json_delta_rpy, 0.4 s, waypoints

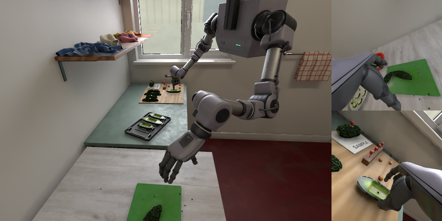R 120 -673 61, 0 0 -100, -46 -89 0, 34, tips 15 13 124, 23 80 126, 5 44 74, -11 40 66, -27 38 60. L 592 424 239, 0 0 -100, -100 0 0, 96, tips 15 12 123, 26 -105 124, 5 -106 125, -16 -106 122, -40 -102 103. Base. Camera 777 797 674, -32 -82 -47, -93 37 -3

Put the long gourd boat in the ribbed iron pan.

{"right": {"position": {"x": 2.0, "y": 4.3, "z": -26.7}, "rotation": {"roll": -0.2, "pitch": 0.3, "yaw": 0.7}, "grip": 0.35, "thumb": {"thumb_x": 0.0, "thumb_y": -0.6, "thumb_z": 0.0}, "index": {"index_x": 0.5, "index_y": 0.3, "index_z": 0.0}, "middle": {"middle_x": 0.0, "middle_y": 0.1, "middle_z": -0.3}, "ring": {"ring_x": -0.1, "ring_y": 0.0, "ring_z": 0.1}, "little": {"little_x": -0.3, "little_y": 0.1, "little_z": -0.6}}, "left": {"position": {"x": -0.1, "y": 0.6, "z": 0.2}}, "base": {"forward": -0.1, "left": 0.1, "turn_left": 0.0}}
